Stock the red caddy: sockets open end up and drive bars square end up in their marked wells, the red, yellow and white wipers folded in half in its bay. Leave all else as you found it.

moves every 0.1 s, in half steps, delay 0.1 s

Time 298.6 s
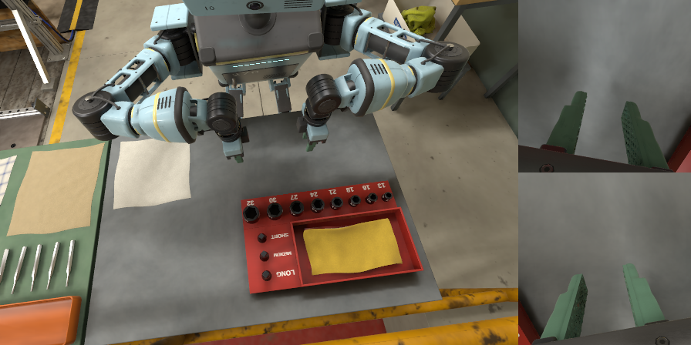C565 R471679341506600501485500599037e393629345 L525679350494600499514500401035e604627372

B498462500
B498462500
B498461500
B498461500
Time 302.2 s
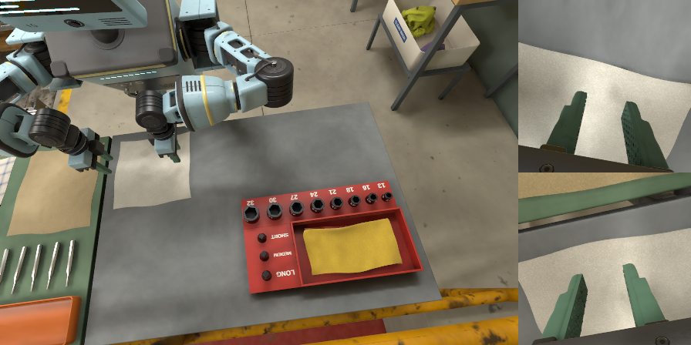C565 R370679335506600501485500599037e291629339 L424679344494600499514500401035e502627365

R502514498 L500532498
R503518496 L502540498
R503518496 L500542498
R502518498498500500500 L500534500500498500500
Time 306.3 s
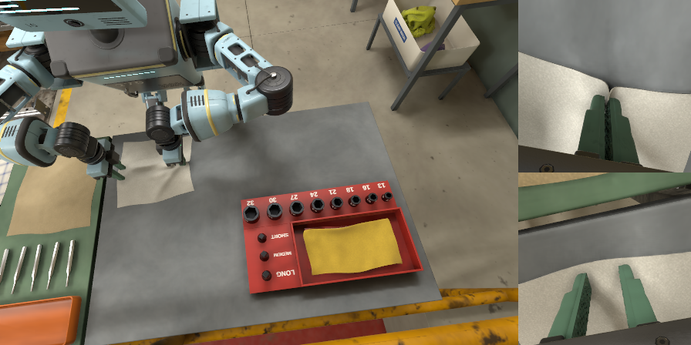C565 R373694335506600500485501599027e293637337 L424692343494600500515500401003e502634364

R500512500502500500490
R500512500500500500490
R500512500500500498490
R500512500502500498494
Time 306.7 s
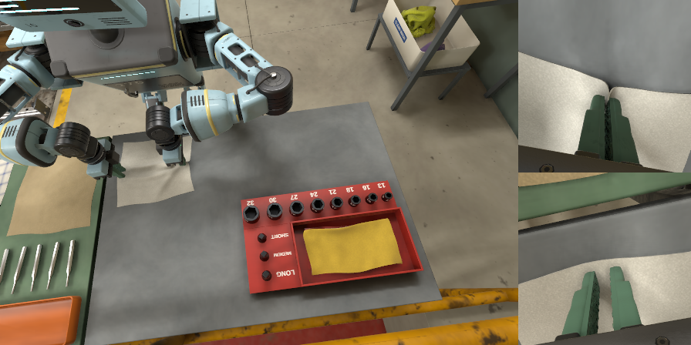C565 R373694335506600500485501599011e293637337 L424692343494600500515500401003e502634364

R500512500502500500494
hold
R500512502500500500500
R500510502
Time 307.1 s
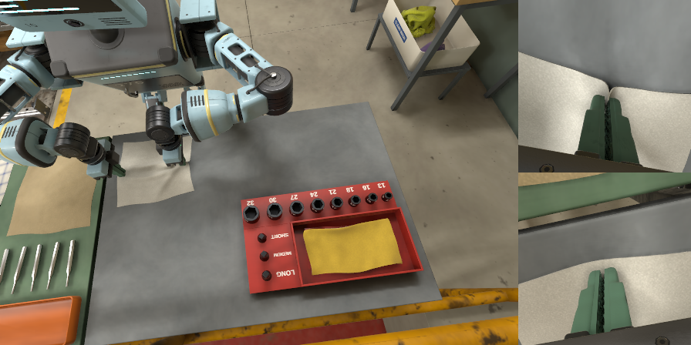C565 R373694334506600500485501599003e293637337 L424692343494600500515500401003e502634364

R498498502 L500490500
R498486502 L500480498
R498474502 L500474498
R500470502502500500500 L500476500
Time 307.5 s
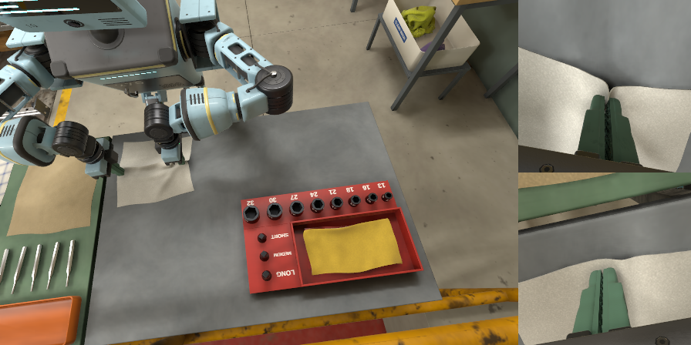C565 R372692335506600500485501599001e293636337 L424689343494600500515500401003e502633364

R500482500 L500486500
Re502490500 L500496500
hold
hold
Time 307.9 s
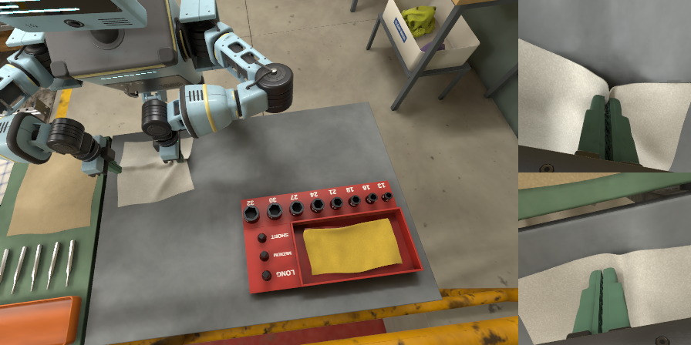C565 R372689335506600501485500599001e293634337 L424687343494600500515501401003e502632364

R500500500500500500540
R500500500500500500540
R500500500500500500537
hold
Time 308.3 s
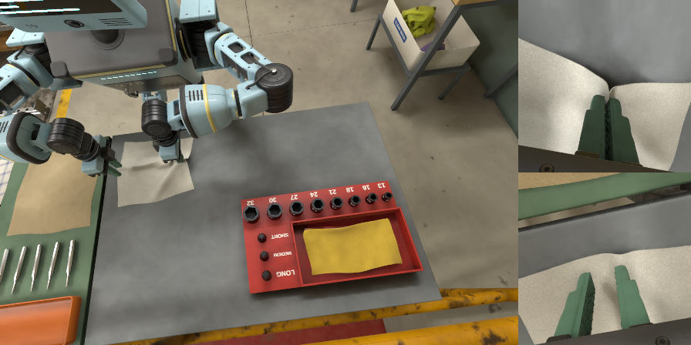C565 R372689335506600501485500599029e293634337 L424687343494600500515500401003e502632364

hold
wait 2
R502504502
R505506507498500500500
R505512507
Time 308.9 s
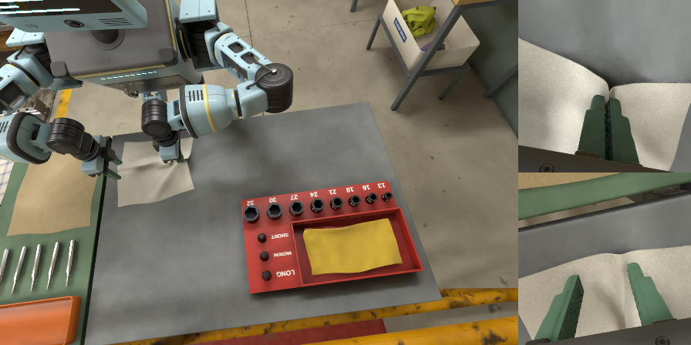C565 R372689335506600501485500599044e293634337 L424687343494600500515501401003e502632364

R502516502
R500518500
R500516500
R500516500
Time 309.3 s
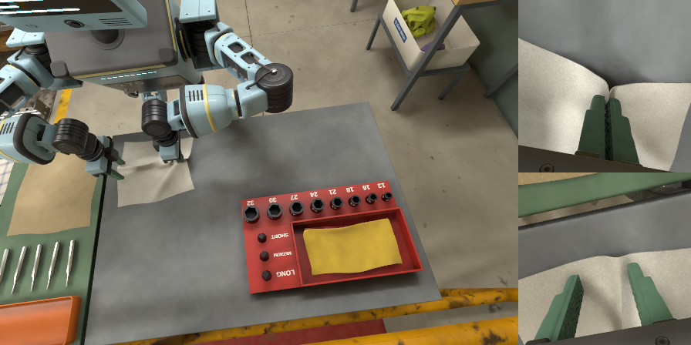C565 R373692336506600500485501599044e293635337 L424687343494600500515501401003e502632364

R500518500
R500512500
hold
hold
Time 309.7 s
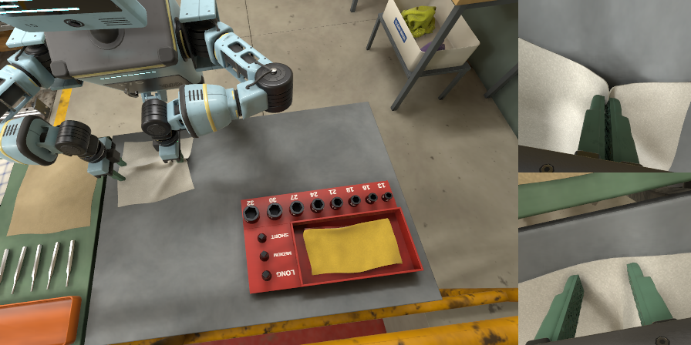C565 R373694336506600500485501599044e293637337 L424687343494600500515500401003e502632364

R500512500500500500490
R500512500500500500490
R500512500500500498490
R500512498500500498490
R500512498500500500490
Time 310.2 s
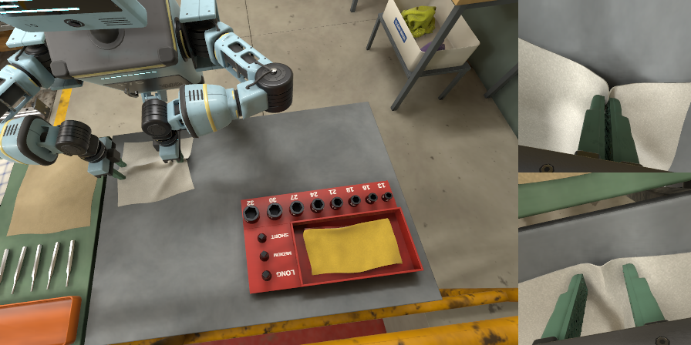C565 R373694336506600500485501599036e293637337 L424687343494600500515500401003e502632364

R500512500500500500490
R500512500500500500490
R498512498500500500490
R498512498500500500490
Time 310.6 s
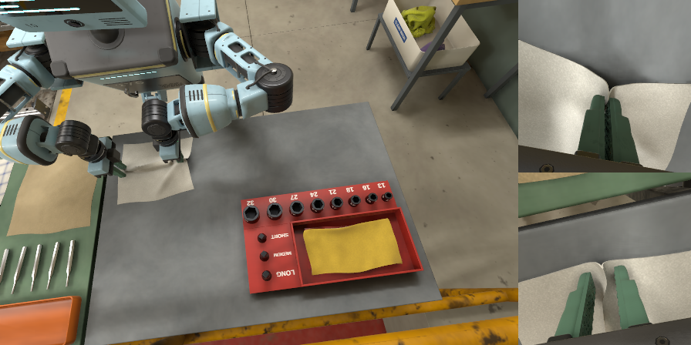C565 R373694336506600500485501599021e293637337 L424687343494600500515500401003e502632364

R498512498500500500492
R498512500500500500493
hold
hold
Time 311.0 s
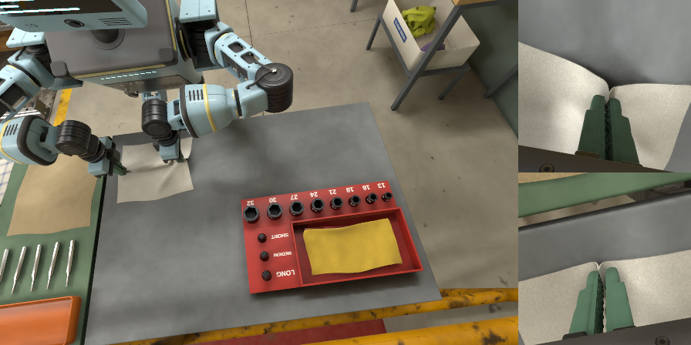C565 R373694336506600500485501599005e293637337 L424687343494600500515500401003e502632364

hold
R498502500
R498492500
R500482498500500500495
R500476500
R500476500
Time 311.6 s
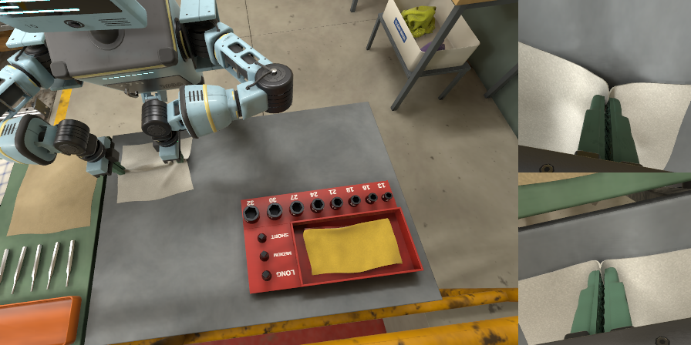C565 R373692336506600500485501599003e293636337 L424687343494600500515501401003e502632364

R500480500
R500488500
hold
hold
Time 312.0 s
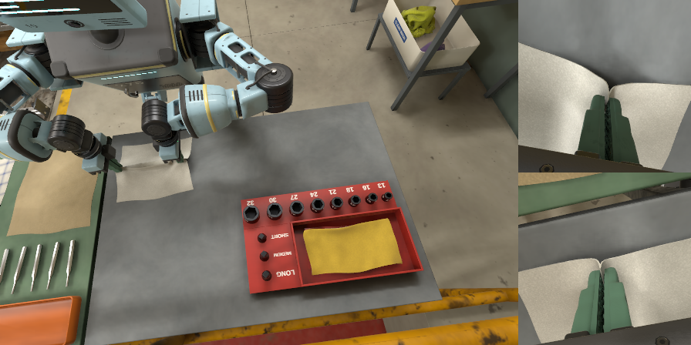C565 R373688336506600500485501599003e293634337 L424687343494600500515500401003e502632364

hold
R500484498 L500484500
R500464498 L502466498498500500500
R500452498498502500500e499468504 L502456498
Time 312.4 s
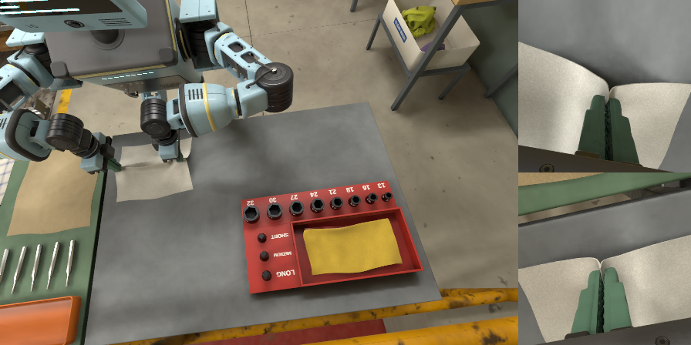C565 R373685335506600500485501599003e293633337 L424684343494600499515500401003e502631364

R501446496e501464506 L502452498498502500500e500488502
R501444496 L502448498496502499500e499472506
R502444498498500500500 L502448498e497462508
R501444496498502500500 L501446496498502500500
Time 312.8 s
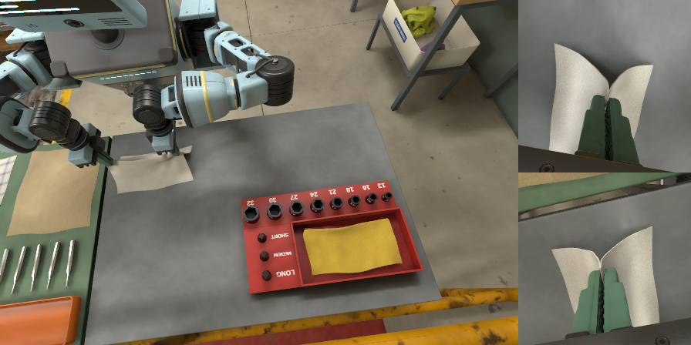C565 R373672335506600498486503599003e294624338 L425672343494600497514498401003e502624366

R501444494498502500500 L501446494498502500500
R502444488496502499500 L502446490494502499500
R503446482494500499500 L503448484494502499500
R502448476492500499500 L504448476492500499500
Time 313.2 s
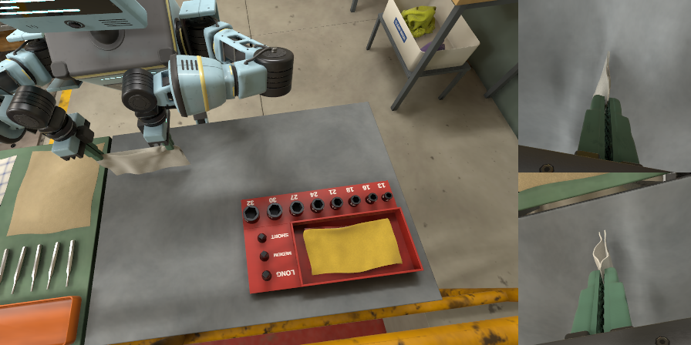C565 R374661333507600496488505599003e294620339 L425661341495600494512495401003e501620367

R503452472492500499500 L505450472492500499500
R504454468492500501500e509472506 L503452470492500499500
R504454468490500500500 L503454470492500499500
R505462474492500499500 L505462474492500499500
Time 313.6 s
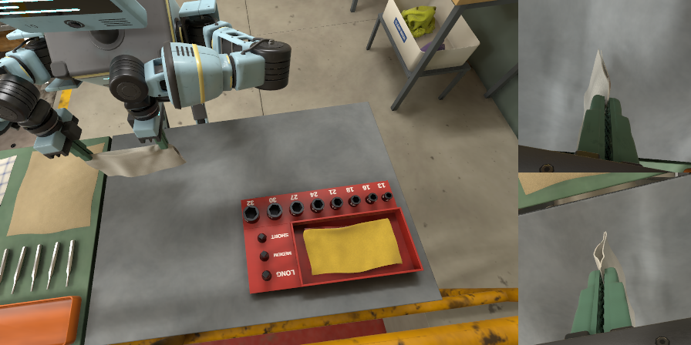C565 R374650326507599490488511599003e296615340 L426650335495599488512489401003e499615367

R503474482494500499500 L504474480494500499500
R502486490 L500486490496500499500
R501496496
L500500500
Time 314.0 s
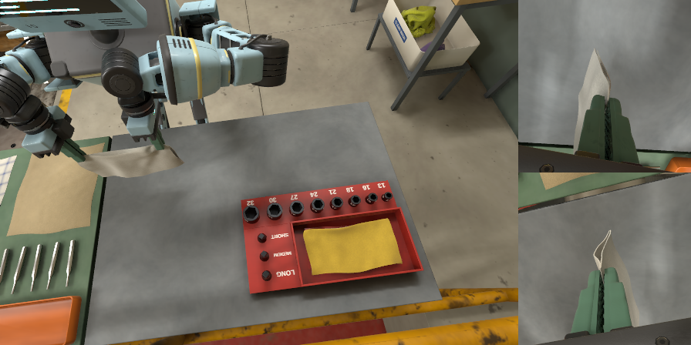C565 R375645323508599486488515598003e298612341 L427645331496599485512485402003e497612367

hold
hold
hold
hold
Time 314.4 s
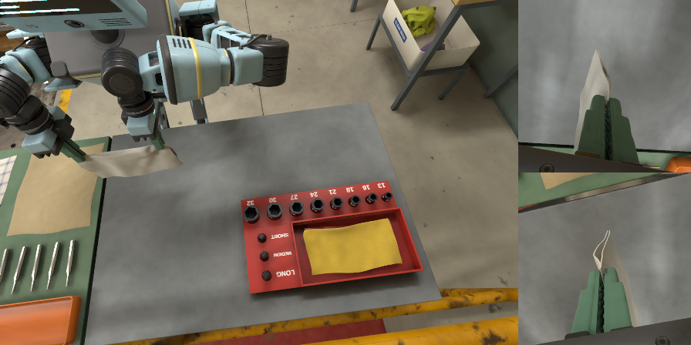C565 R375645323508599486488515598003e298612341 L427645331496599484512485402003e498612367

B500501500
B500503500
B500505500
B501507500
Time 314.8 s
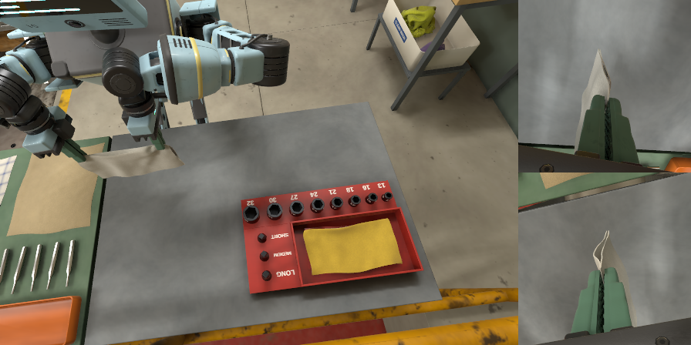C565 R376645323508599486488515598003e298612341 L427645331496599484512485402003e498612367

B501509500
B501512500
B501514500
B501516500
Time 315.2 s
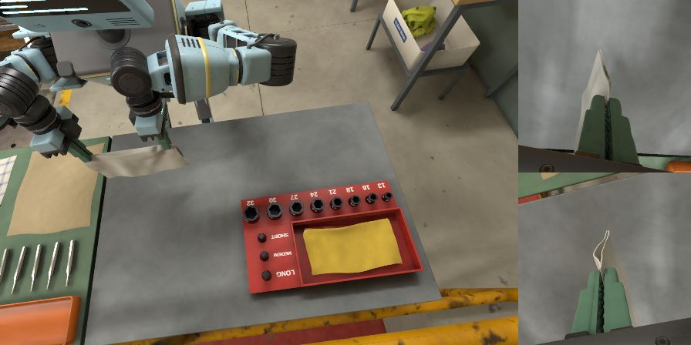C565 R380645323508599486488515598003e302612341 L432645331496599485512485402003e502612367

B501519500
B501521500
B501522500
B501524501
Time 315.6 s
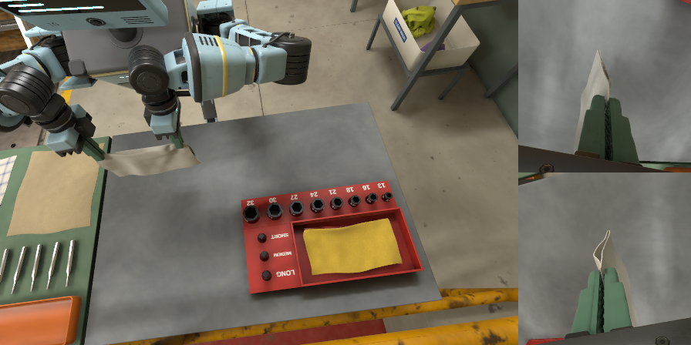C565 R389645324508599486488515598003e310612342 L441645332496599485512485402003e510612368

B501526501
B502528500
B502529500
B502531500
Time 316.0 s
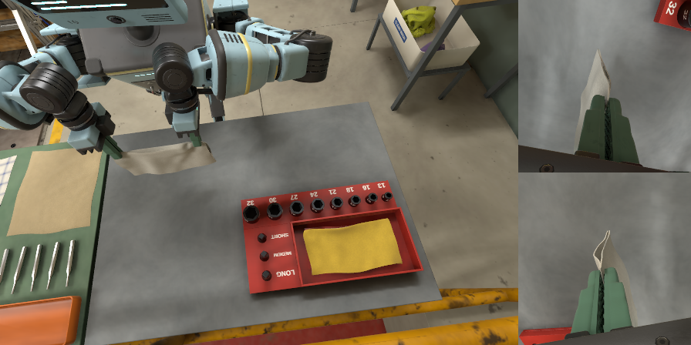C565 R401645325508599486487515598003e322612342 L452645333496599484512485402003e522612369

B502532500
B502533500
B502535500
B502536500
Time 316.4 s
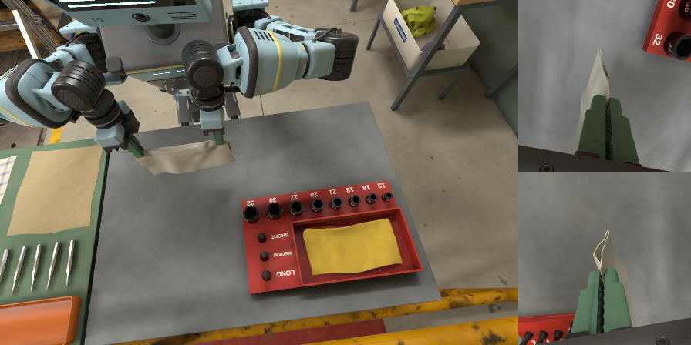C565 R415645325508599486487515598003e336612343 L467645334496599484512485402003e536612369

B502537501
B502538501
B503538500
B503538500
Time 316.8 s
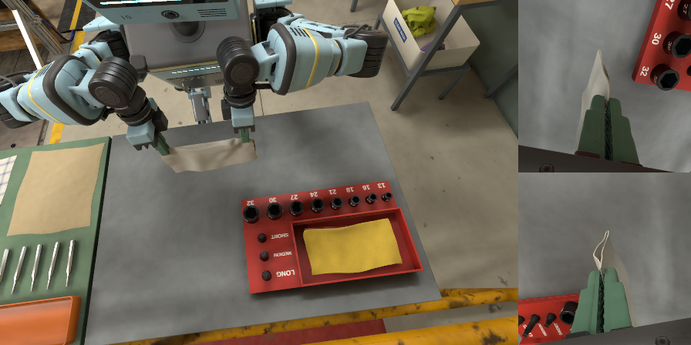C565 R432645326508599486487515598003e353612344 L484645335496599484512485402003e553612371

B502539500
B502539500
B502539500
B502540501
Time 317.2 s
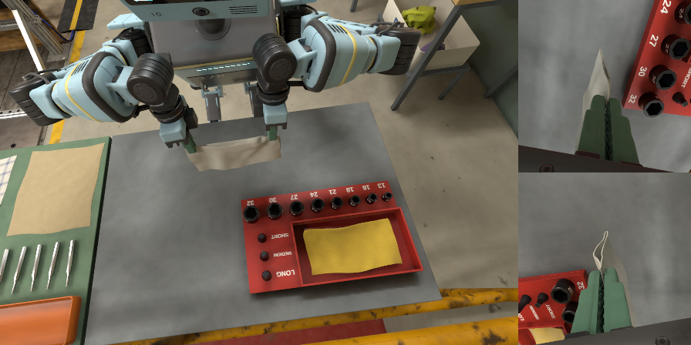C565 R450645328508599486487515598003e370612345 L501645336496599484512485402003e570612372

B503540501
B503539500
B502538500
B502538500
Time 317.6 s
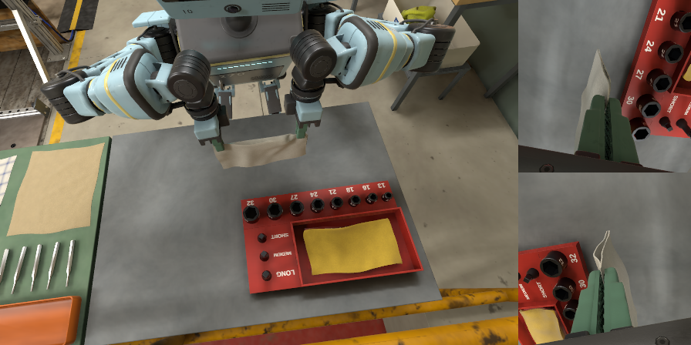C565 R467645328508599486487515598003e388612346 L519645337496599485513485402003e588612373

B502537500
B502536500
B502535501
B502534501
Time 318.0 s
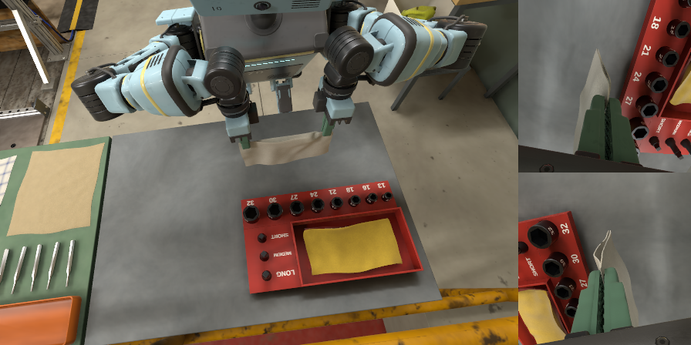C565 R486645330508599486487515598003e409612347 L537645338496599484513485402003e608612374

B502533500
B502532500
B502531500
B502529500
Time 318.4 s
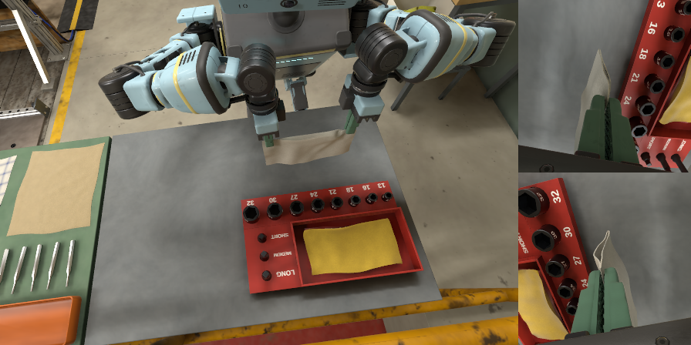C565 R499645330508599486487515598003e420612348 L550645339496599484513485402003e619612375

B502527500
B502525500
B501524500
B501522501
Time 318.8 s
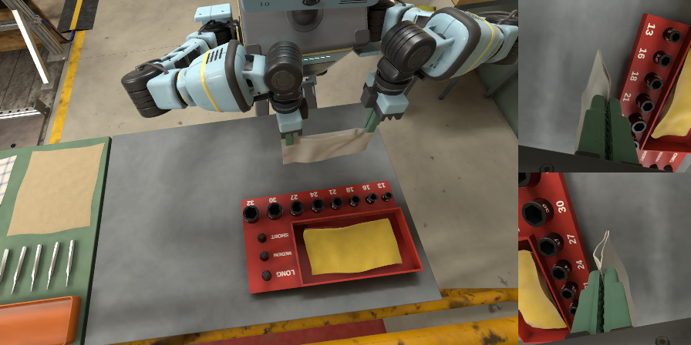C565 R510645331508599486487515598003e432612348 L562645340496599484513485402003e631612376

B501520501
B501517500
R498500500 B501515500
B501513500
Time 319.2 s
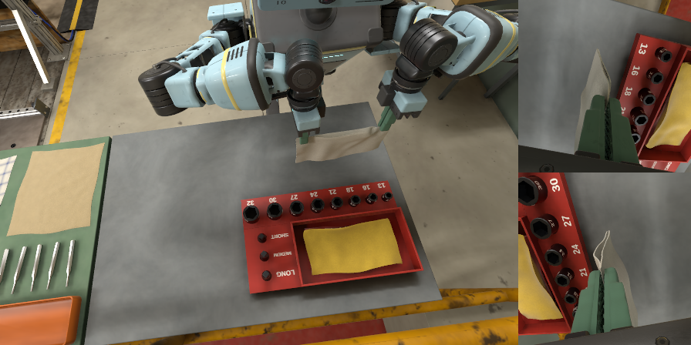C565 R519645332508599486487515598003e441612349 L571645340496599484513485402003e640612377

B501511500
B501509500
B500507500
B500504500
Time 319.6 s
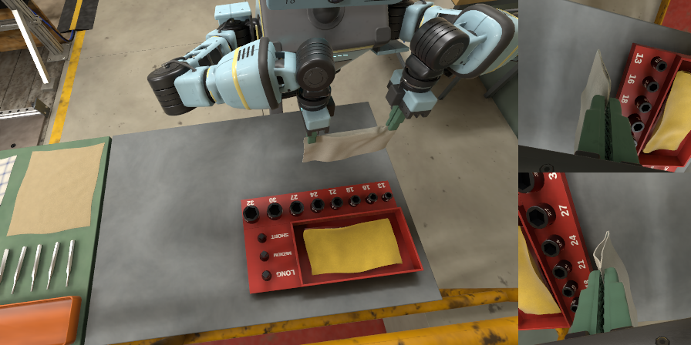C565 R524645332508599486487515598003e446612349 L575645340496599484513485402003e646612377

hold
hold
hold
hold
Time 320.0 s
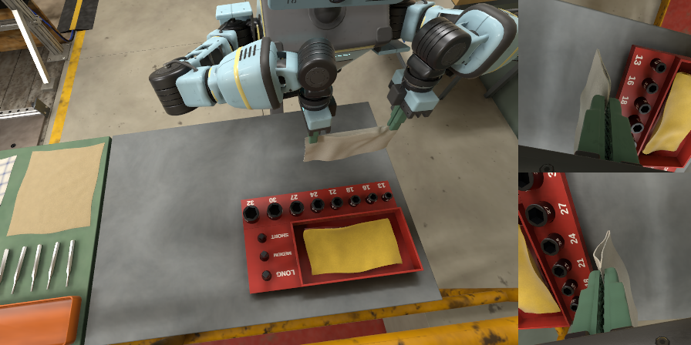C565 R524645332508599486487515598003e447612349 L576645340496599484513485402003e647612377

hold
hold
hold
R499498484498500500500 L499498484498500500500
R498496465494500499500 L500496464494500499500
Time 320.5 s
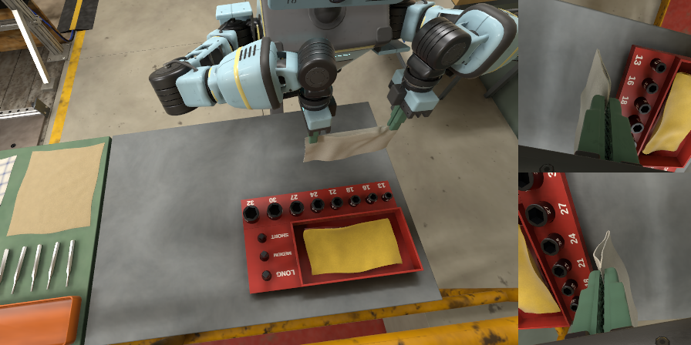C565 R524645332508599486487515598003e447612349 L576645340496599484513485402003e647612377

R497496447492500499500 L500496445492500499500
R497494437490500498500 L497494435492500499500
R496492430488500498500 L499492429490500498500
R497492428488502498500 L499492427488500498500
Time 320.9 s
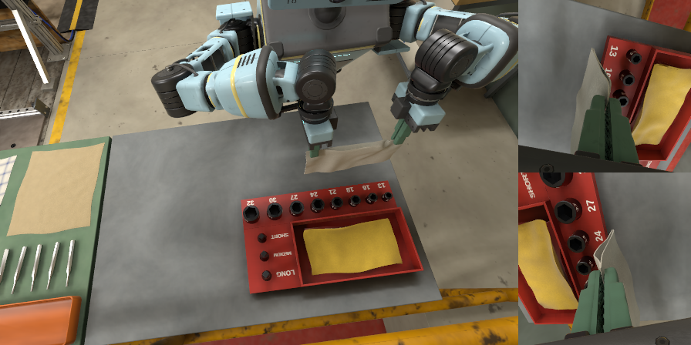C565 R523643319509598480487521597003e448613349 L576644327497598479513479403003e643613374

R497492428488502498500 L499492427488500500500
R497492428488500500500 L499492427490502500500
R497492428488500500500e513496496 L499492427490502498500e470496486
R497494428488500498500e515496497 L499492429488500498500e470492486
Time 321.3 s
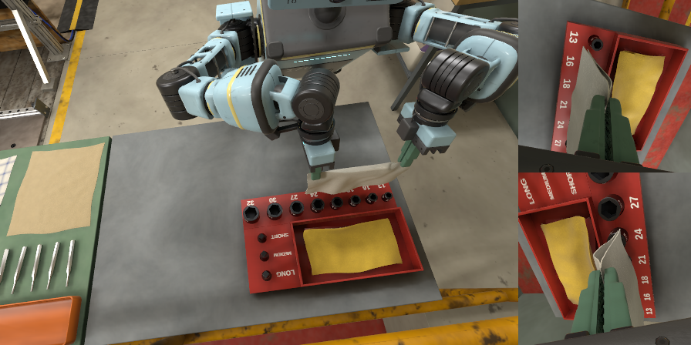C565 R523642304509596472488529595003e450614347 L575642311497596472512472405003e637613370

R498494433488500498500 L500494433488500498500
R501500437490500498500 L501498435490500498500
R505504440490500498500 L505504438490500500500
R506506442490500498500 L506506442488500500500
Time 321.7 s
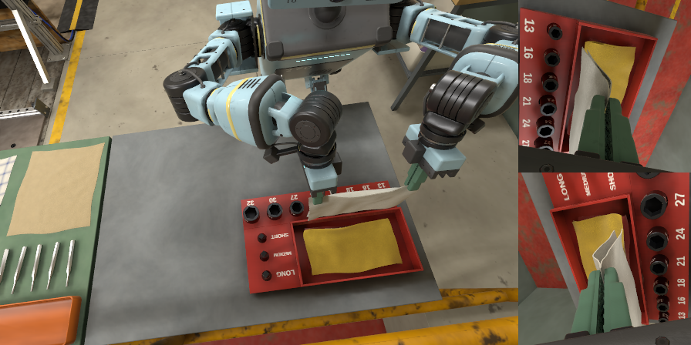C565 R522641289510593466488535593003e454614346 L576641296499593464511465407003e630612367

R508506443488500498500 L508508445488500498500
R508508445488500498500 L506508444490500498500
R506508444490502498500 L506508442490500498500
R508508443490502498500 L506508444490500498500
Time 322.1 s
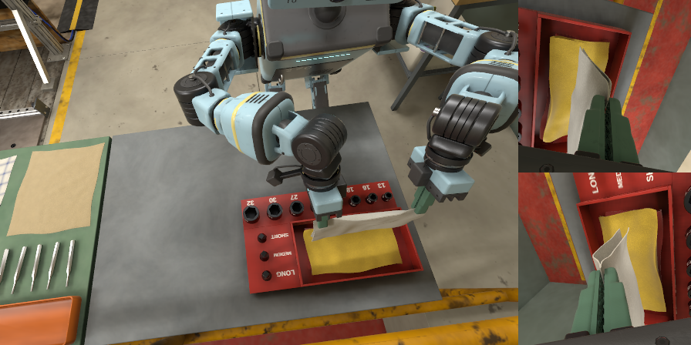C565 R524643276511590459488542590003e459616344 L577643283499591457511458410003e625615364

R508508443490500498500 L508508445490500500500
R508508445490500498500 L508506445490500500500
R508508446488500500500 L506508446490500498500
R507508448488500500500 L505510448488500498500
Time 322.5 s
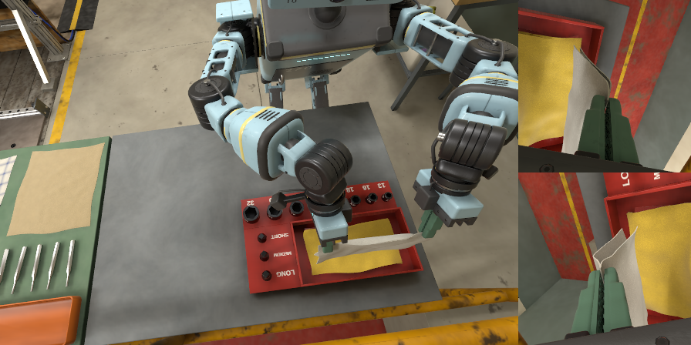C565 R525645264512587453489548587003e467618343 L579645271500587451511452413003e619617361

R505512458490500498500 L505512458490500498500
R503518472 L505516472494500499500
R501524482496500499500 L501522482
R502526488 L500528488498500500500
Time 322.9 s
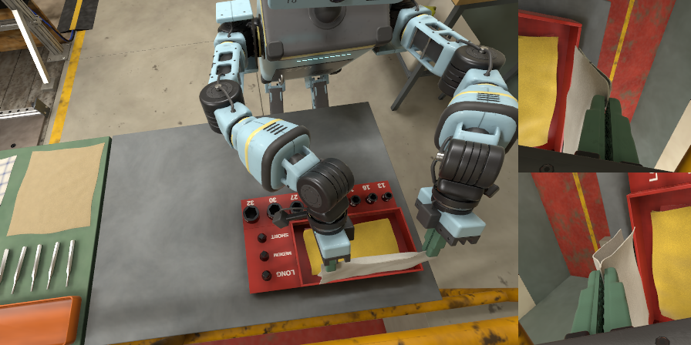C565 R526648256513585448489553584003e472620342 L580648263501585447510447416003e613619359

R501530494 L501530494
R500530498498500500500 L503530496498500500500
R500528498 L501528496
R500526498 L498526498498500500500
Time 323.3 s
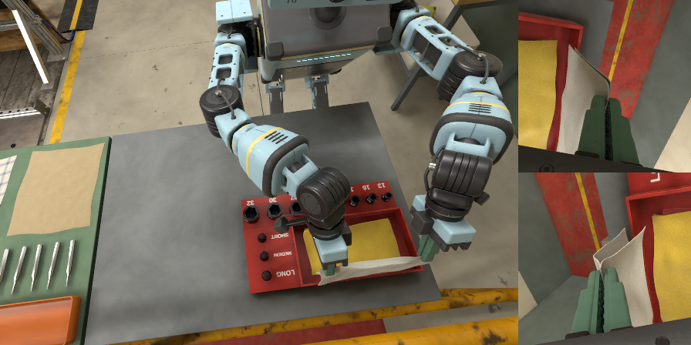C565 R527655254513584447489555583003e472624341 L580655261501584445510446417003e614623359

R500516498 L498516500
hold
hold
hold
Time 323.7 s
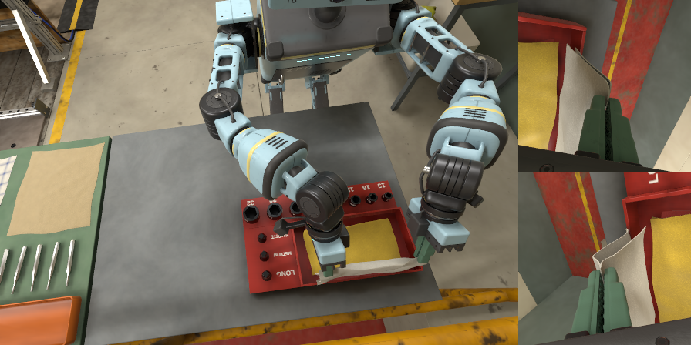C565 R527657254513584447489555583003e471626341 L580658261501583445510445417003e615625358

hold
hold
hold
hold
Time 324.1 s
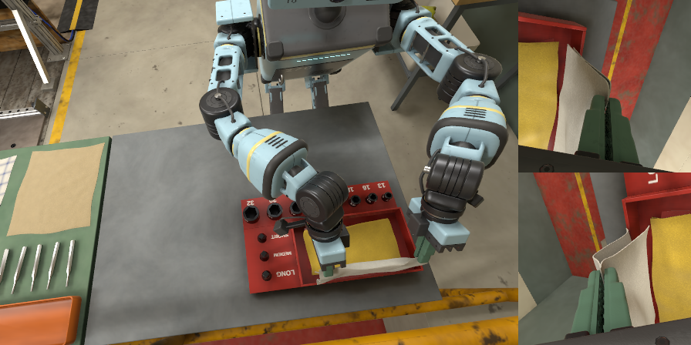C565 R527657254513584447489555583003e471626341 L580658261501583445510445417003e615625358

hold
hold
R499512504 L501512504
R501522506 L501522506502500500500
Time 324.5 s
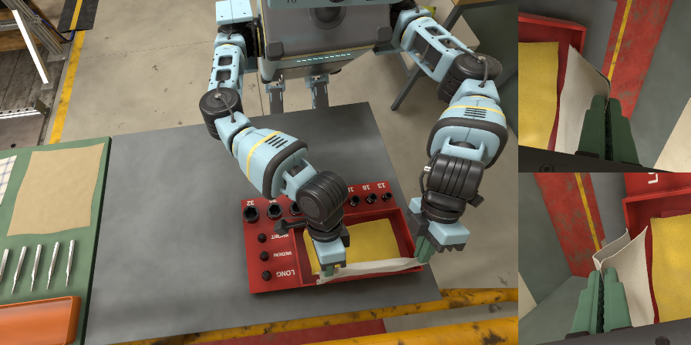C565 R527658254513584447489555583003e471626341 L580658261501583445510445417003e615625358

R501526508502500500500 L503526509504500501500
R500526512504500499500 L500526512
R497526518506500499500 L499526518506500501500
R496526524510500502500 L498526522510500502500
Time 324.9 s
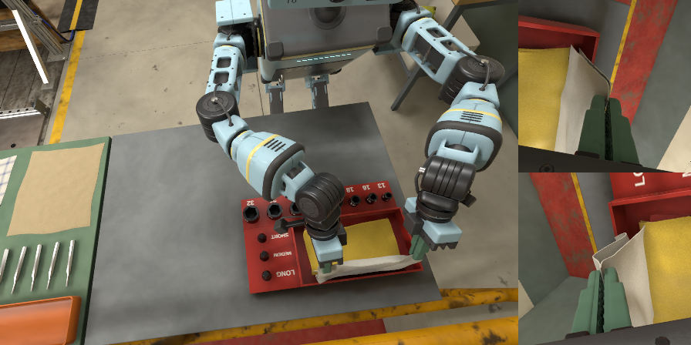C565 R527663256513585448489553584003e468628340 L580664264501585447510447416003e618627359

R497528528512500502500 L497528526510500502500
R497530528510500502500 L495530530510500502500
R495530530510500502500 L497530530512500502500
R495530530512500502500 L497530530512500502500
